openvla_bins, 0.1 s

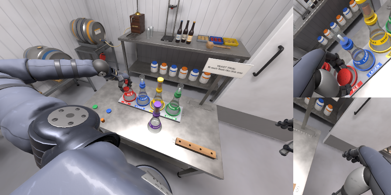R 468 137 336, 0 66 75, 63 -58 52, 96, tips 15 -12 123, 21 106 124, 4 106 125, -13 107 122, -28 104 102. L -133 -59 630, -1 66 75, -57 61 -55, 33, tips 15 -22 124, 24 -71 126, 6 -70 125, -10 -43 56, -22 -42 51. Head 39 48. Camera 684, 0 -66 -75

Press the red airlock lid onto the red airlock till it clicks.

128 128 128 128 128 128 255 128 128 128 128 128 128 128 128 128 128 128 128 128 128 128 128 108 126 129 121 120 50 128 128 128 128 128 128 128 128 128 128 128 128 128 128 128 128 128
